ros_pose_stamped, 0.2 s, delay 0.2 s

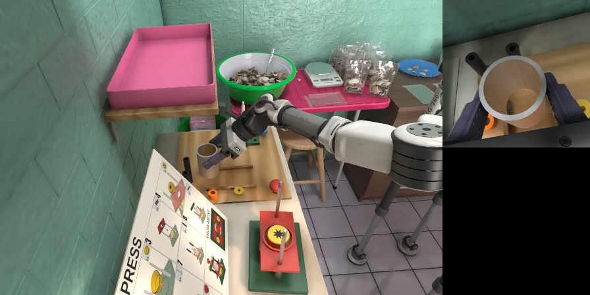R 840 -174 110, 75 -14 -65, -19 -98 -1, 59. Base. Camera 919 444 678, -14 -74 -65, -97 23 -5
pose: {position: {x: 0.8396, y: -0.1742, z: 0.1102}, orientation: {x: 0.903, y: -0.086, z: 0.419, w: 0.036}}
gripper: {position: 0.0593}
base: {forward: 0.0000, left: 0.0000, turn_left: 0.000}

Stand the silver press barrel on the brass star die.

pose: {position: {x: 0.7855, y: -0.1214, z: 0.1746}, orientation: {x: 0.902, y: -0.100, z: 0.419, w: 0.043}}
gripper: {position: 0.0499}
base: {forward: 0.0002, left: 0.0002, turn_left: 0.000}
